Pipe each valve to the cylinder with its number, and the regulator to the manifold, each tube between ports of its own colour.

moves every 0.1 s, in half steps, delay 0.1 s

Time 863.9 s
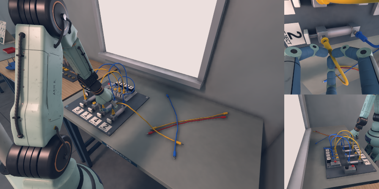C537 R456647413535593515585462537008t500484633i509504634m491504634e435515357

R493510502t500505500i498500499
R497514500t500504501m501501500
R500518500t500505501
R500520500t500504501i499500500
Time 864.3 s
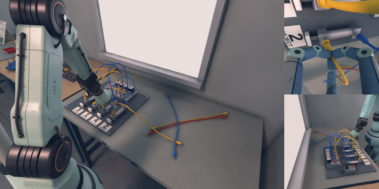C537 R455648414535593515585462537004t500490632i508505632m491506632e435516359

R500522500t500503501i500499500m500499500
R501524501t500503502
R503526503t500499501i498496498m502497498
R503522503t500501500i494493496m507494495
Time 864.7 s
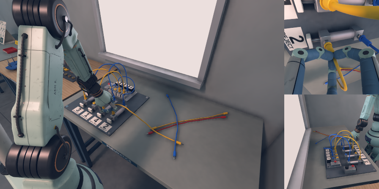C537 R454650413535593515585462537003t500495630i509509632m490508633e435517360

R506522503499500501500t500499501i496494498m505495497
hold
hold
hold
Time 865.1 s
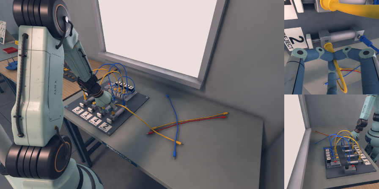C537 R454651413534593516585463537003t500495628i508508630m490507631e435517361

hold
R501508501t500498503i497495499m504496498
R497496500t500492504i502498501m499499500
R486484495503496500500t500485505i509502502m493503501
R474472489508492500500t500484503i511504502m490506501
